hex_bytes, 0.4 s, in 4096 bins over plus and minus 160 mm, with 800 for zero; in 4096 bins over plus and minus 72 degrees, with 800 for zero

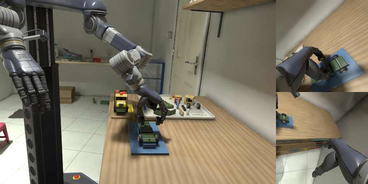R -270 185 517, 0 100 0, 80 0 -60, 96, tips 15 -12 123, 21 106 124, 4 106 125, -13 107 122, -28 104 102. L 64 299 708, 0 100 1, -100 0 -9, 66, tips 15 -7 125, 24 -87 126, 7 -87 125, -10 -43 56, -22 -42 51. Base. Camera 387, 2 27 96, 100 -6 0

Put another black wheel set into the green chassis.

80080080080080080000080080080080080080080080080080080080080080080082F84490380080080078B800800800800800800800800800800800800800800800800800800
